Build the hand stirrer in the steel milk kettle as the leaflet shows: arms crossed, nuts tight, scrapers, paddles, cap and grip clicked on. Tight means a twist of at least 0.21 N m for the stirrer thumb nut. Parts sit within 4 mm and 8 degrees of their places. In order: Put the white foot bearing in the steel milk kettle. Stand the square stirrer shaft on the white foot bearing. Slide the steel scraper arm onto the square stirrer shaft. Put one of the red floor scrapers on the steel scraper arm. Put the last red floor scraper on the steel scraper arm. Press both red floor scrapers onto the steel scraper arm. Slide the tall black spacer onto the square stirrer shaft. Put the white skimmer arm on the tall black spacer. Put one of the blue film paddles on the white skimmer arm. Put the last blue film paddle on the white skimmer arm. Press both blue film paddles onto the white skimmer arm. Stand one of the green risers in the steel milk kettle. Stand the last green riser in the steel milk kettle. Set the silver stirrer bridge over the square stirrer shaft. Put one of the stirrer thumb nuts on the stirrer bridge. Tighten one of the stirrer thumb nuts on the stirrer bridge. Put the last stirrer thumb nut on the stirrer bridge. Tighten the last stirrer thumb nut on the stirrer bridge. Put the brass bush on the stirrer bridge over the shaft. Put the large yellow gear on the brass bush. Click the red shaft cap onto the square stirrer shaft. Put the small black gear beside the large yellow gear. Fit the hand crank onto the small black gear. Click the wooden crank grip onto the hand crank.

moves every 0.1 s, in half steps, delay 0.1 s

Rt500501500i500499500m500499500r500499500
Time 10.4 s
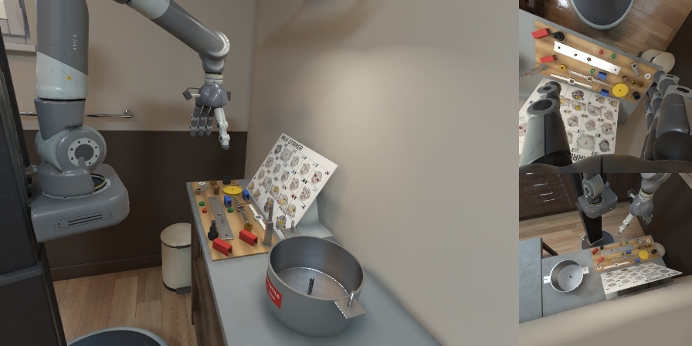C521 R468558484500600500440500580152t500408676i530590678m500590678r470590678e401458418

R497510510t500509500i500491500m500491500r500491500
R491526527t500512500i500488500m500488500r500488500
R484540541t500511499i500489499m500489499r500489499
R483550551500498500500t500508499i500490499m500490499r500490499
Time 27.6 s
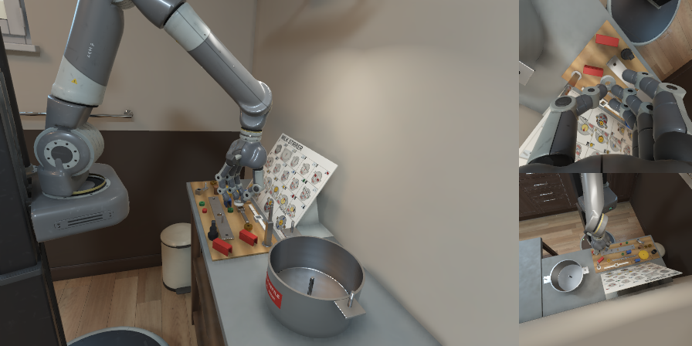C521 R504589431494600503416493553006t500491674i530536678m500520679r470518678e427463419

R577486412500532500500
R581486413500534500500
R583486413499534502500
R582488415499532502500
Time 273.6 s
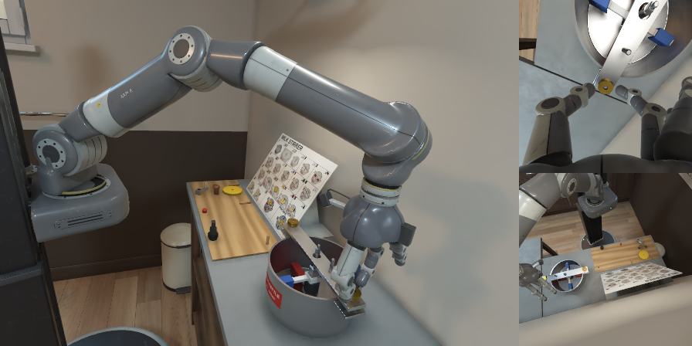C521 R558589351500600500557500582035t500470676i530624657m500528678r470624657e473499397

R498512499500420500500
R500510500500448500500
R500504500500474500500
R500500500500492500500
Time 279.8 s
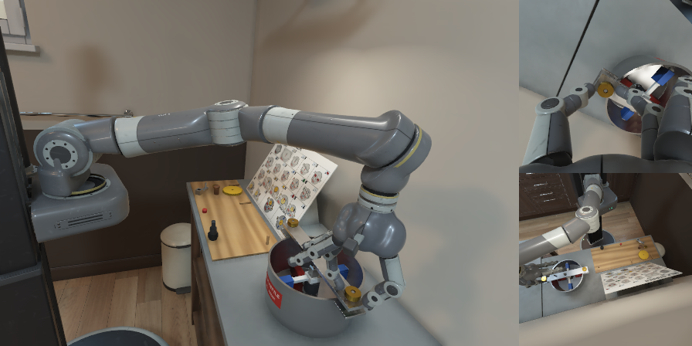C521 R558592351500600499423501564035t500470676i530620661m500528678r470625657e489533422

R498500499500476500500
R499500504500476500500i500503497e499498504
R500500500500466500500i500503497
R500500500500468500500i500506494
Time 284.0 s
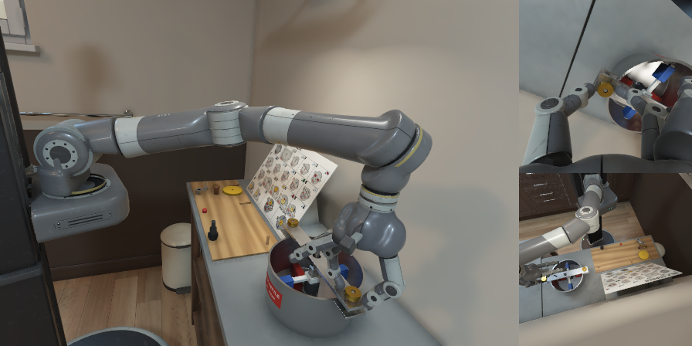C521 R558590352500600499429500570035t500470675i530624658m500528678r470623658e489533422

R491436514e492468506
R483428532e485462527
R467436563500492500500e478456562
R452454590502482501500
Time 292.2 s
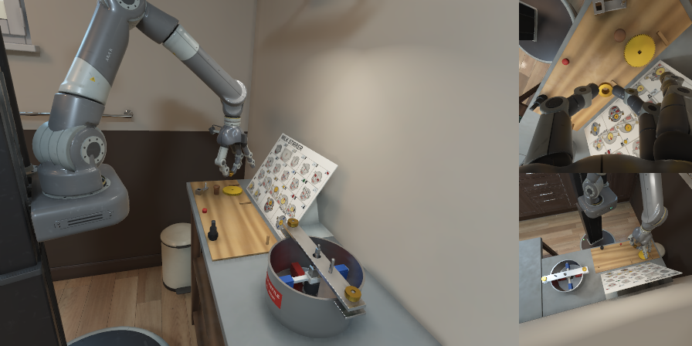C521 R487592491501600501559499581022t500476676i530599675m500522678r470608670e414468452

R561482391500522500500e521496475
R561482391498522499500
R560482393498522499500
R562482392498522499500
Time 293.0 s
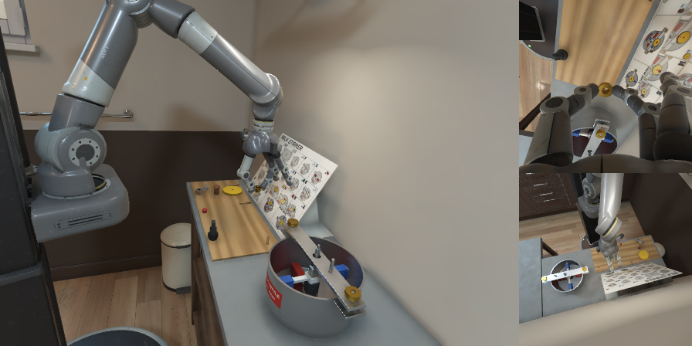C521 R514584442501600501582499557022t500476676i530599675m500522678r470608670e427469443

R561482391498522499500
R561482391498520499500
R561482391501520498500
R561482391501518498500
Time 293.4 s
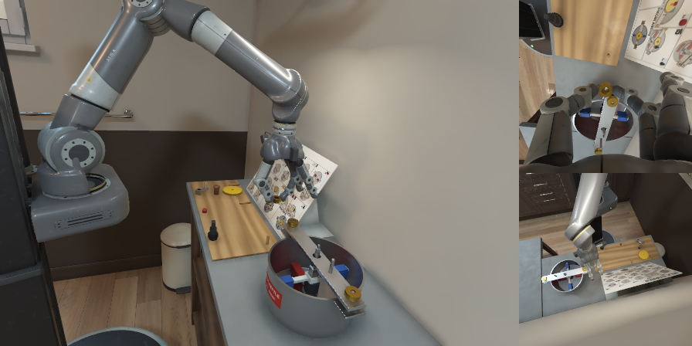C521 R527580418501600500591499542022t500476676i530599675m500522678r470608670e440473440

R561484391501512498500e567534474
R562486394498508499500
R556490398
R549494409
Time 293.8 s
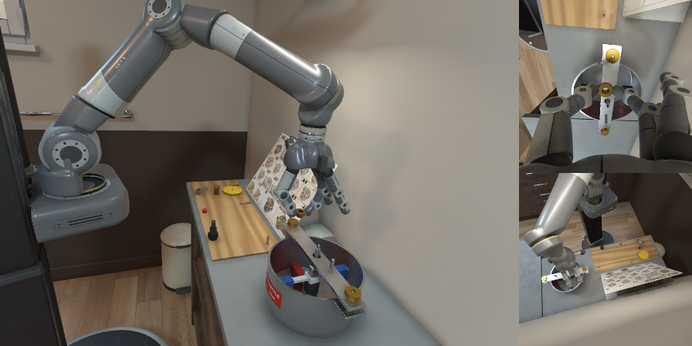C521 R540576394501600500594499534022t500476676i530599675m500522678r470608670e455481432

R533508437501500498500
R519520468
R507516492
R501504498
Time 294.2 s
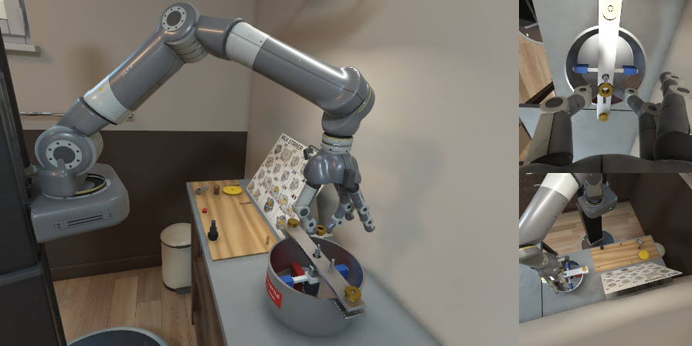C521 R546578382501600501594499534022t500476676i530599675m500522678r470608670e461486427

hold
hold
hold
hold
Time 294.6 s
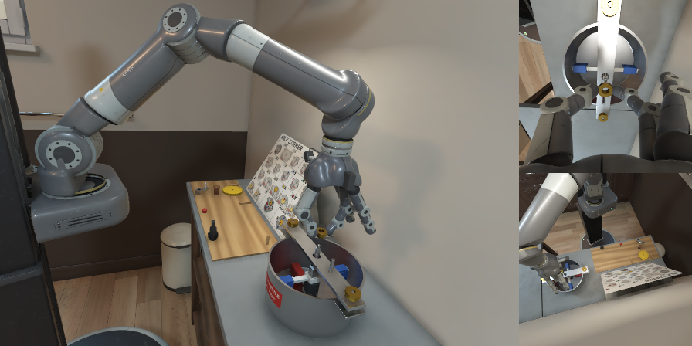C521 R547579382501600500594499534022t500476676i530599675m500522678r470608670e461486427

R500518500501500498500
R499536502
R499544502501500498500
R499542502
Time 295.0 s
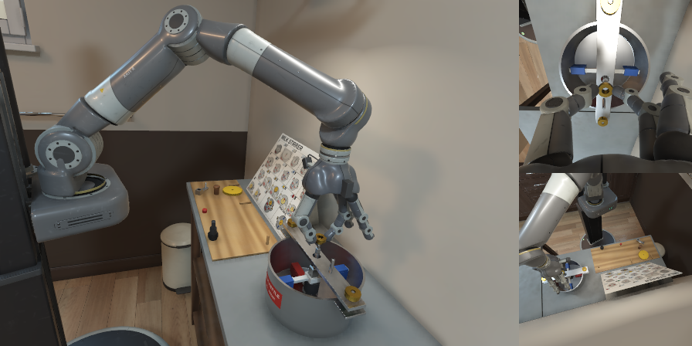C521 R547586382502600501594497534022t500476676i530599675m500522678r470608670e462487427

R498534499
R498524499
R500518500
R500516500e508508509
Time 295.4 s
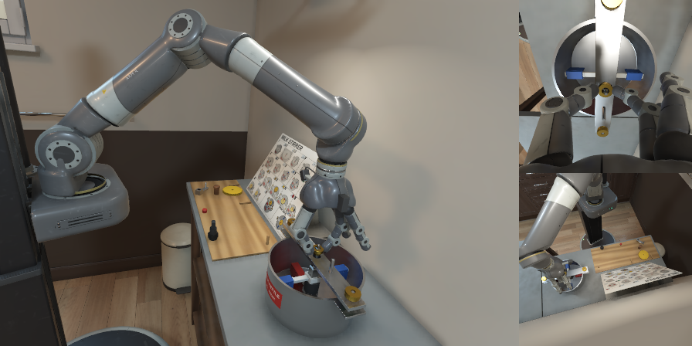C521 R546592382503600501594497534022t500476676i530599675m500521678r470608670e464488427

Re504506508
hold
hold
hold
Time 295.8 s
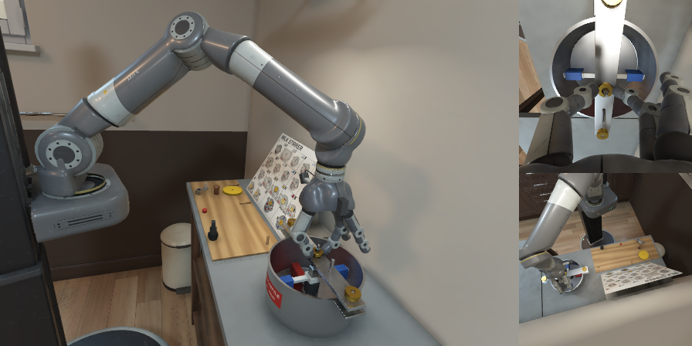C521 R547593382503600501594497534022t500476676i530599675m500521677r470608670e464489428

Rt500504499m500493498
Rt500501500m500500501
Rt500499500m500502500
Rt500498500m500503500
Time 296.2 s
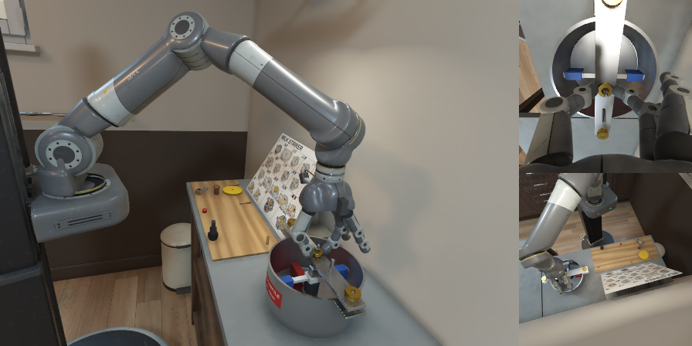C521 R546592382503600501594497534024t500475676i530599675m500522678r470608670e464489428

Rt500496500m500504500
R500500500m500503500
hold
Rt500498500i500512492m500502500r500508494
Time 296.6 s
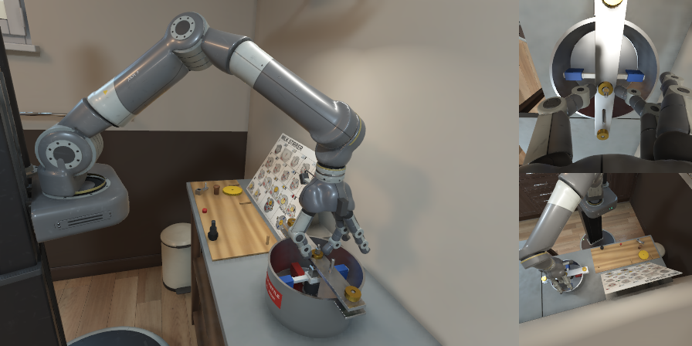C521 R546593382503600501594497534031t500472676i530599675m500526678r470608670e464489428

Ri500515491
Ri500516490r500509493
Ri500513490r500509492
Rt500499500i500507494r500508493
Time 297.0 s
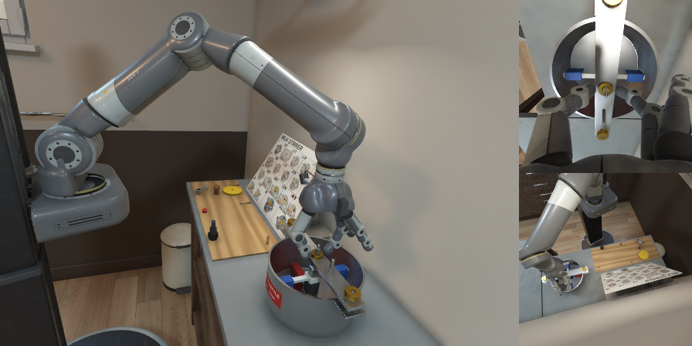C521 R546593382503600501594497534034t500470676i530617664m500528678r470618662e464489428

Rr500506495
Ri500503497
hold
R500488500t500492500i500504497m500508500
R500468500t500484500i500506495m500517500
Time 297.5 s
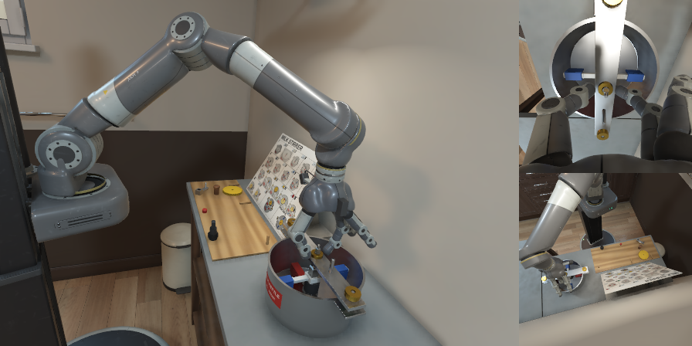C521 R546593382503600501594497534035t500470676i530615665m500528678r470624657e464489428

R496448505i500505496m500515500r500500499
R489436513i500505496
R473446538i500505496r500501499
R452468569499496502500i500505496
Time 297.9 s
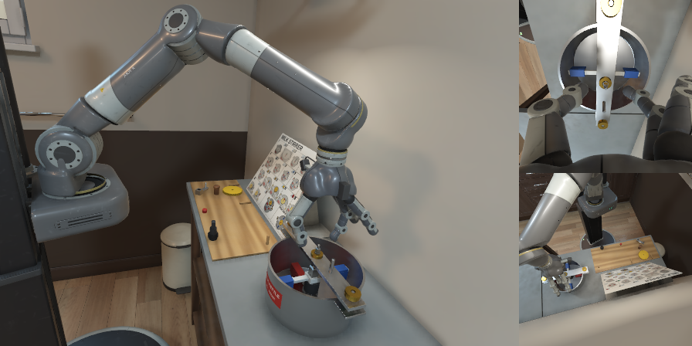C521 R545581384503600501594497534065t500455676i530621661m500543678r470624657e457483429

R437490591499490502500e430456540
R432506600499486502500e429460538
R432516598499480502500i500502498e430464528
R433522596499476502500e435468519
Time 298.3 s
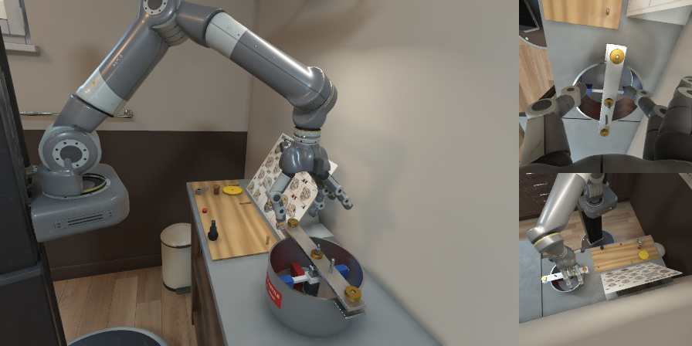C521 R532580404503600501591497542066t500454676i530623659m500544678r470625657e441473437

R433524596499474502500e441474514
R437526597501474503500e446478512
R441526598501474503500
R443526599499474502500
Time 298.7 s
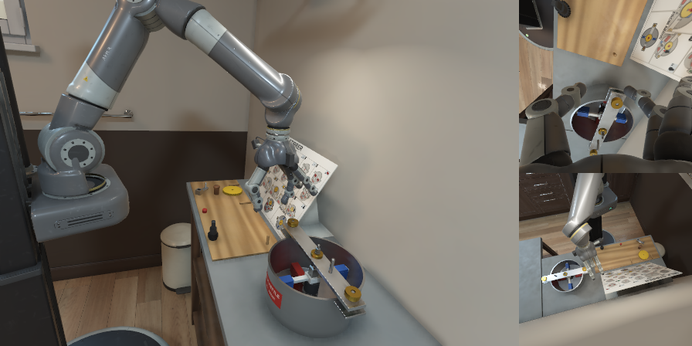C521 R519585423503600501582497557066t500454676i530623659m500544678r470625657e432469439

R444526602500474500500
R447526605500474500500
R453524605499474502500
R455526605501474503500e484506530
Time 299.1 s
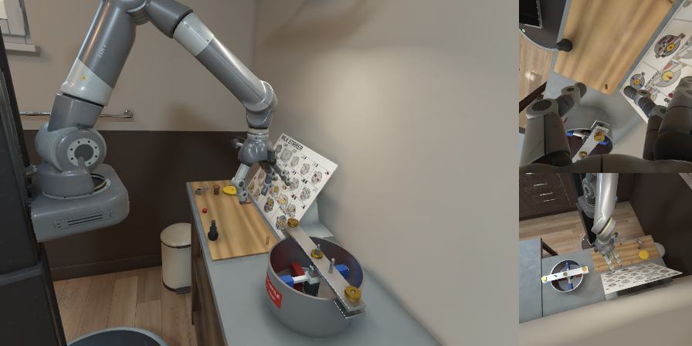C521 R506591449502600501567498574066t500454676i530623659m500544678r470625657e422467443

R458526608502476501500
R462526610500474500500
R466524611500474500500
R470526612502474501500
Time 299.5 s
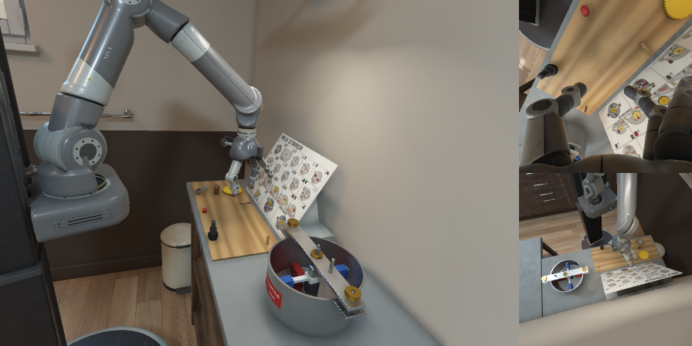C521 R497597473501600501551499586066t500454676i530623659m500544678r470625657e420470452

R472526613502476501500
R472526611502478501500e497530554
R474526612502482501500
R474528613502488501500
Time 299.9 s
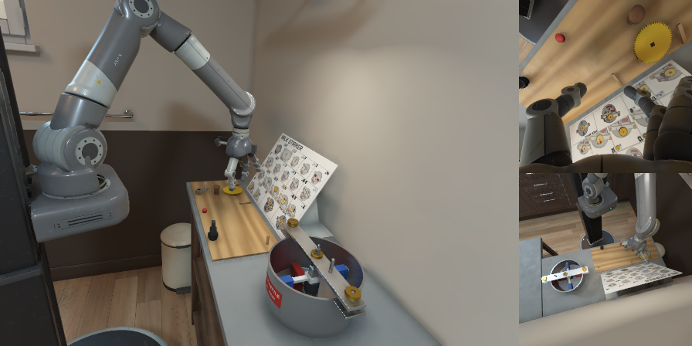C521 R491603498501600501535499594066t500454676i530623659m500544678r470625657e420476463

R476528606502492501500
R480528594
R485530571
R491532541
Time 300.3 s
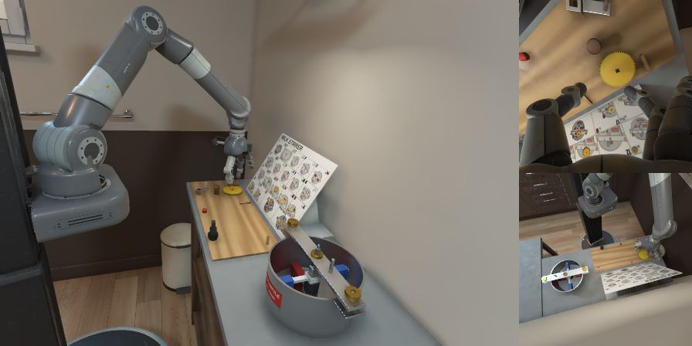C521 R486609521500600501530499595066t500454676i530623659m500544678r470625657e420485474

R496526518
hold
hold
hold
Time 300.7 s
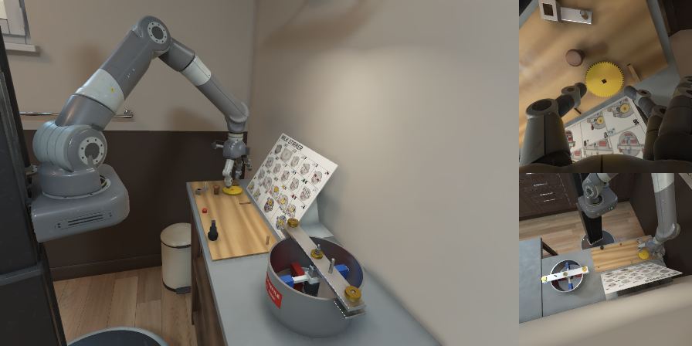C521 R485613525500600501530499595066t500454676i530623659m500544678r470625657e420487476

hold
hold
R503502499
hold
hold
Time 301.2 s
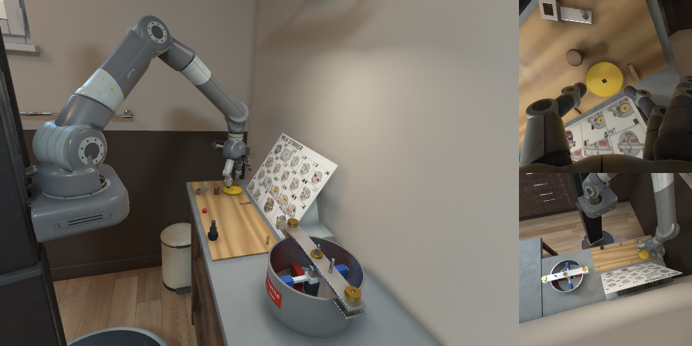C521 R486614524500600502530498595066t500454676i530623659m500544678r470625657e421487476

hold
R498516499
R498532499
R500538500
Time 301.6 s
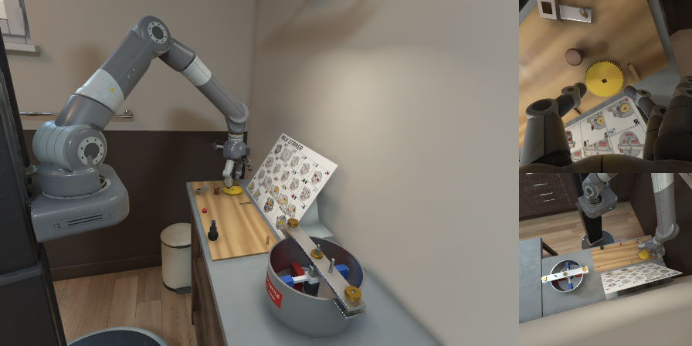C521 R486616524500600502530498595066t500454676i530623659m500544678r470625657e422488477

R500530500
R501516498
hold
R500502500501500498500
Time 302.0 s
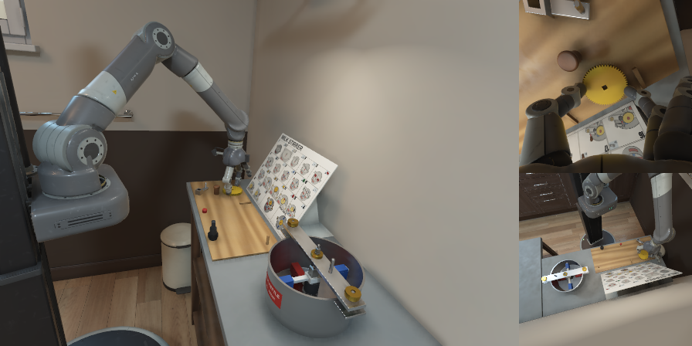C521 R486621524500600501530499595066t500454676i530623659m500544678r470625657e423490479

hold
Rt500499500
Rt500504500i500502498m500496500
Rt500512500m500488500
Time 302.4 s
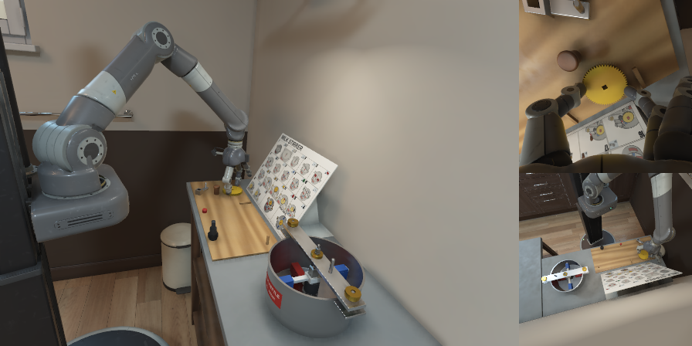C521 R486621524501600501530498595066t500454676i530623659m500543678r470625657e422490479

hold
Rt500501500m500499500
Rt500502499i500501499m500493498r500497503
Rt500506498i500497502m500486496r500493506
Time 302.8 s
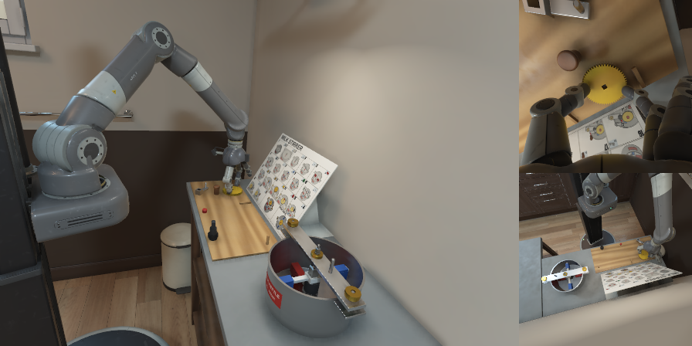C521 R486621524501600501530498595056t500460676i530622660m500540678r470625657e422490479

Rt500509498i500493505m500482496r500493506
Ri500492506r500492506
Ri500495503r500492506
Ri500498501r500492506
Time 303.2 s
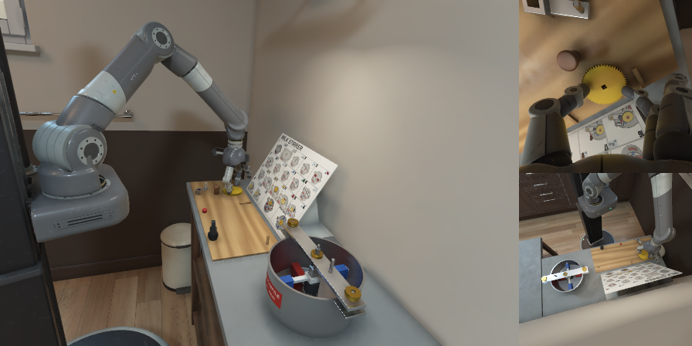C521 R486621524501600501530498595055t500460676i530608670m500539678r470615665e422490479

Rr500492505
R499500497i500503498r500492505
R499482497r500492505e490492497
R501456496r500492505
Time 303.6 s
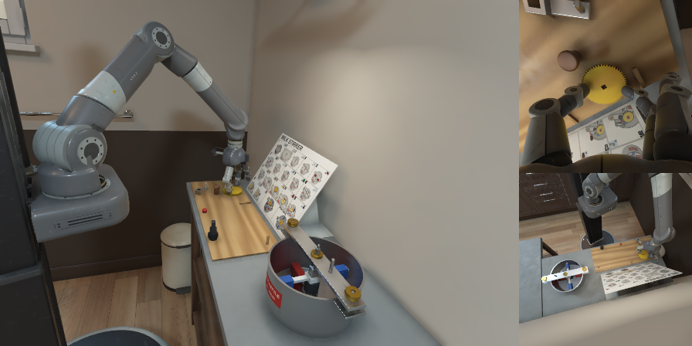C521 R486620524501600501530498595055t500460676i530604673m500539678r470605671e421489479

R506430487
R516418471
R530418447
R540426423
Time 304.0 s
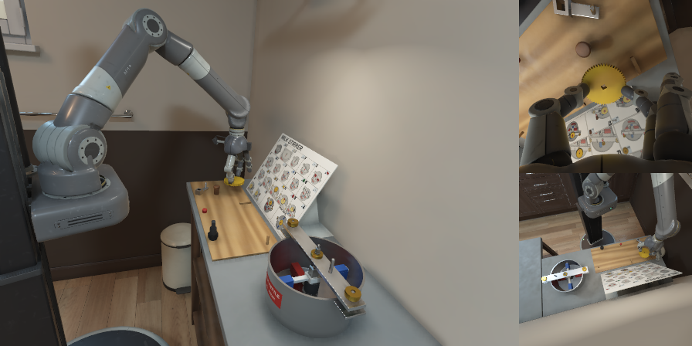C521 R488605520501600502530498595055t500460676i530605672m500539678r470600675e419483473

R547442406
R554456400e512474456
R555468396497498501500
R555476396
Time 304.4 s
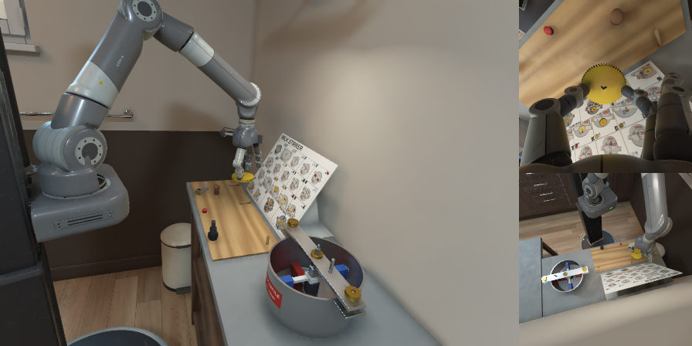C521 R500593496501600502530498596055t500460676i530605672m500539678r470600675e422474458

R556480392
R556482392
R556482394498498499500
R556482394
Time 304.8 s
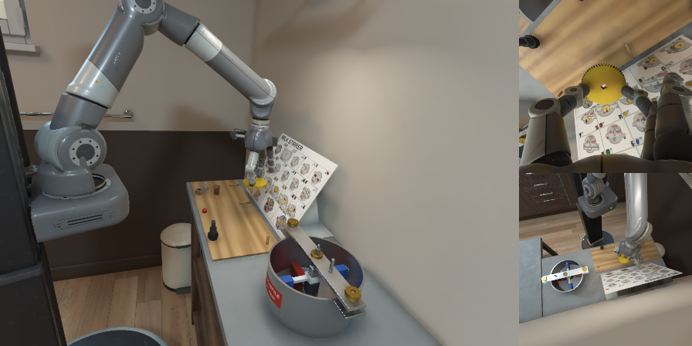C521 R510589475501600502529498596055t500460676i530605672m500539678r470600675e426472451

R556482392e529502476
R556484392e532506479
R554484393498498499500e535508476
R554484393e538508473
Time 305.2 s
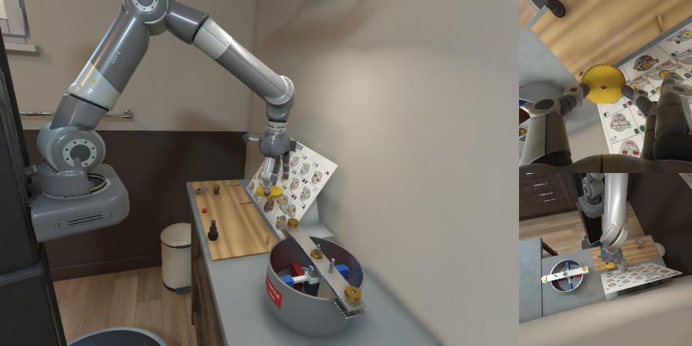C521 R524585448501600501528499596055t500460676i530605672m500539678r470600675e435472443

R556482394e543512472
R556482394500498500500e545516472
R556484394
R556482394
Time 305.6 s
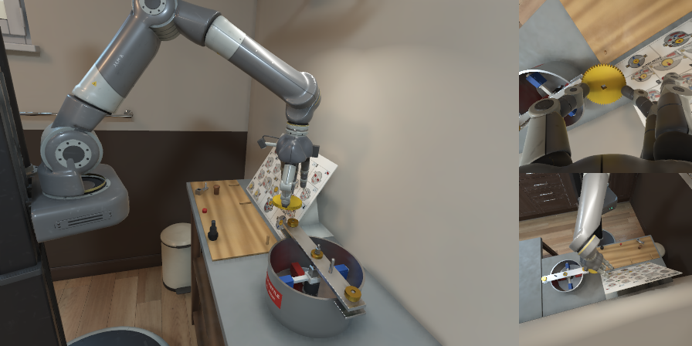C521 R536581424500600501526499596055t500460676i530605672m500539678r470600675e445475437

R556484392
R554484391498498499500
R554484391
R555486396e556536457
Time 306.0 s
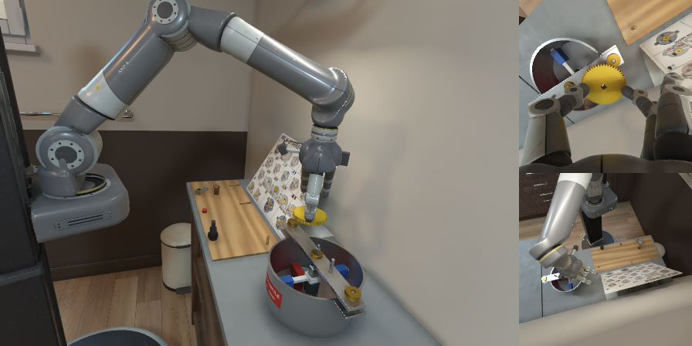C521 R548577400500600501525499597055t500460676i530605672m500539678r470600675e456481427

R551490403e553540458
R544496416e545538458
R529510442e531530468
R514520469e518518483
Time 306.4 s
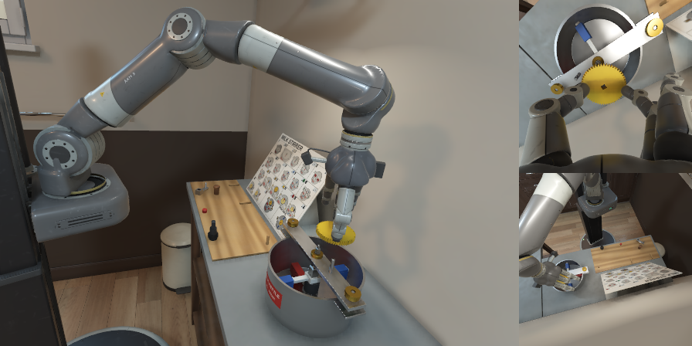C521 R557577382500600501525499597055t500460676i530605672m500538678r470600675e467490418

R506516489e508508496
hold
hold
hold
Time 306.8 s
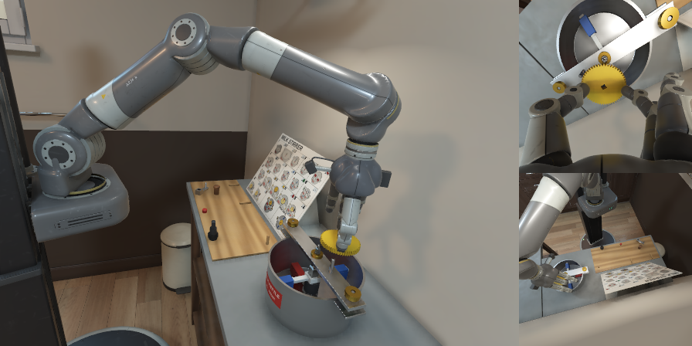C521 R558579380500600500525499597055t500460676i530605672m500538678r470600675e468491417

hold
hold
hold
R499498502
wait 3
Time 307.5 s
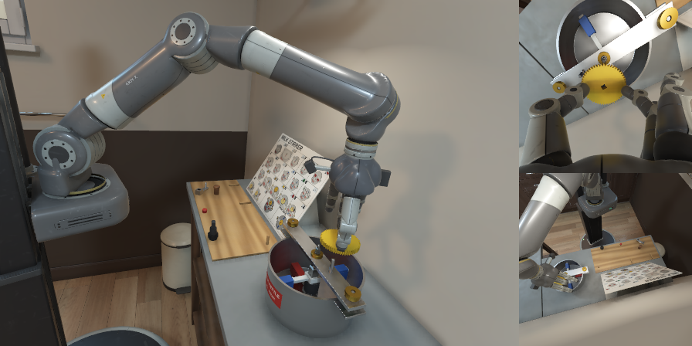C521 R558579381501600500525500597055t500460676i530605672m500538678r470600675e468491418

R487502502
R475502505502500501500
R470502507
R472502508
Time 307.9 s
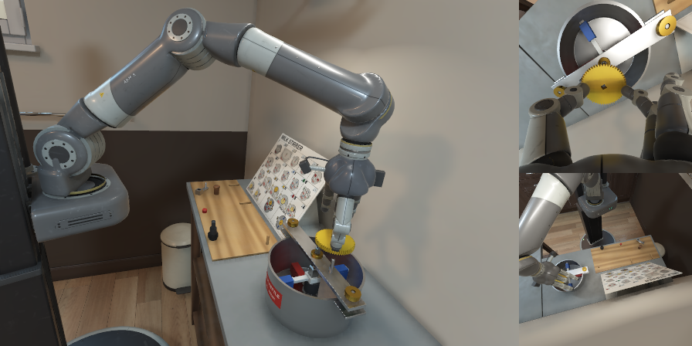C521 R553580381501600501525499597055t500460676i530605672m500538678r470600675e465488419

R475504507499498502500
R475504507
R478510503
R484514503
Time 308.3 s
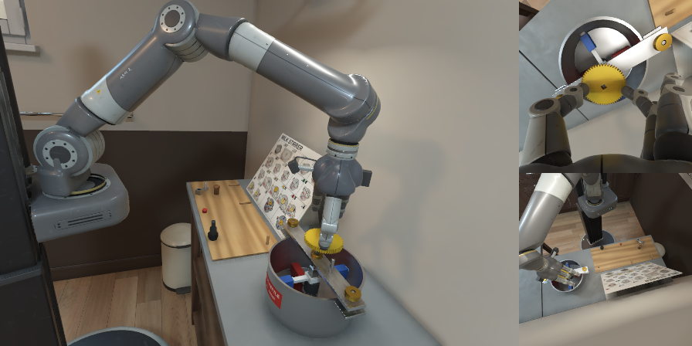C521 R548581383500600501525499597055t500460676i530605672m500538678r470600675e461484420

R493518502
R497520501
R498520499
R500516500
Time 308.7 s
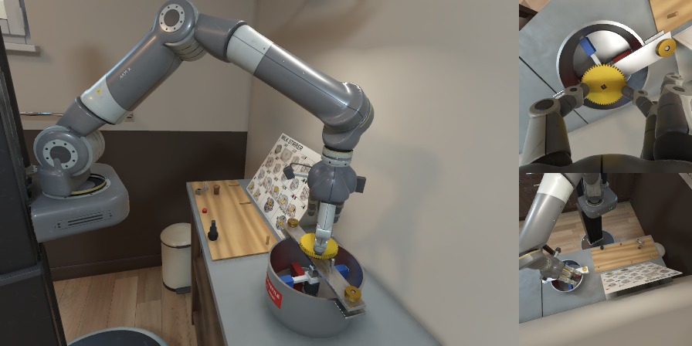C521 R547586383500600501525499597055t500460676i530605672m500538678r470600675e461485420

hold
hold
hold
R500504500
R500510500
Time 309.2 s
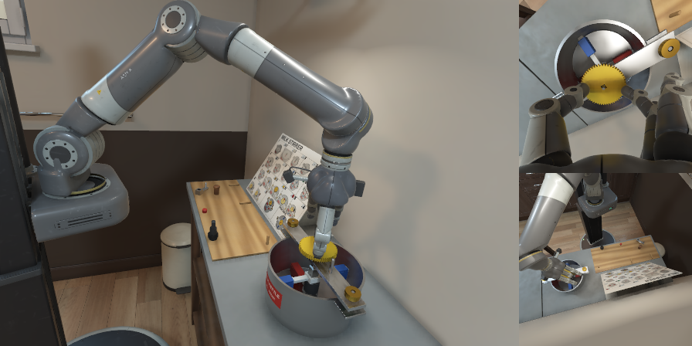C521 R547587383500600501525499597055t500460676i530605672m500538678r470600675e462485420

hold
hold
hold
Rt500508498i500505497m500485496r500502499
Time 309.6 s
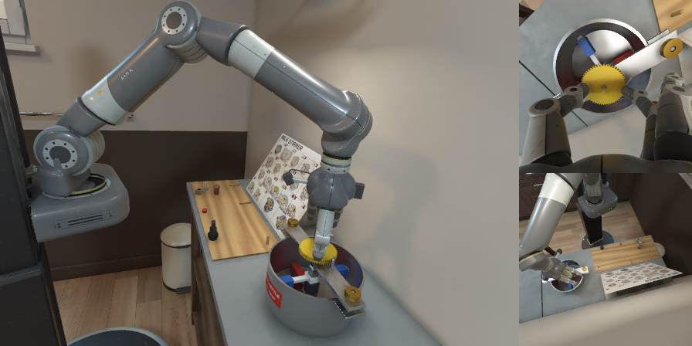C521 R547588383500600501525499597055t500460676i530606672m500538678r470600675e462486420

R500500500t500502499i500505496m500493498r500512493
Rt500496500i500510492m500502500r500515490
Rt500494500i500516488m500506500r500521485
Ri500513490m500508500r500516488
